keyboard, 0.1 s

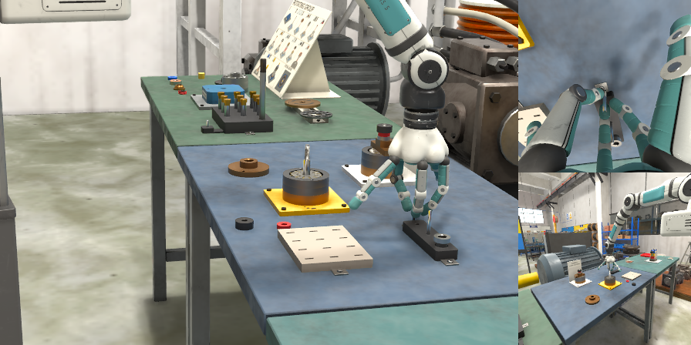R 289 500 1468, 0 100 0, 58 0 -82, 16, tips 0 -16 147, 113 -36 129, 10 13 147, -9 13 147, -113 -36 129. Base. Camera 542, 1 29 96, 100 -2 0

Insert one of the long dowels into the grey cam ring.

> x11 thumb 0 2 0 ring 1 -1 0
